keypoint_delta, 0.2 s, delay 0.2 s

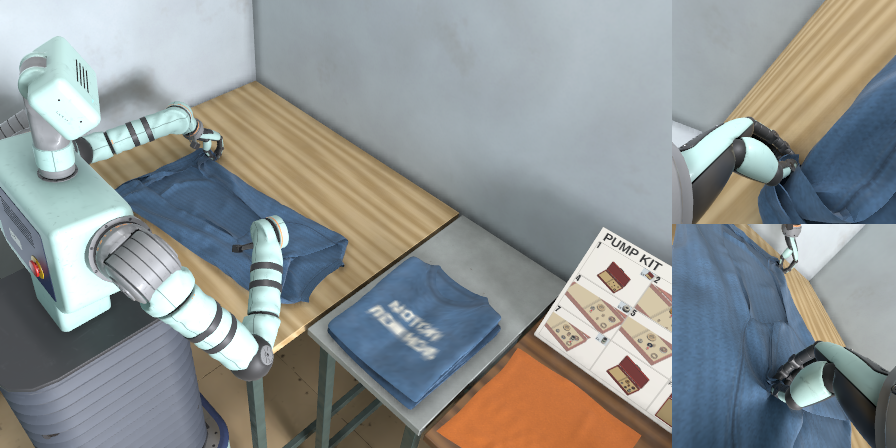R -115 1148 1066, 0 100 0, 2 0 100, 0, tips 13 35 103, 18 47 104, 3 46 104. L -320 1161 1485, -1 100 0, -72 -1 -69, 0, tips 14 -36 102, 18 -48 105, 3 -47 104. Base. Camera 1174, 3 69 72, 100 -5 0

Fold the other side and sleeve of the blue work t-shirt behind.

R500498500t501514494i499488495m500497499 L499497501t501486494i500512495m500505498 B500500500
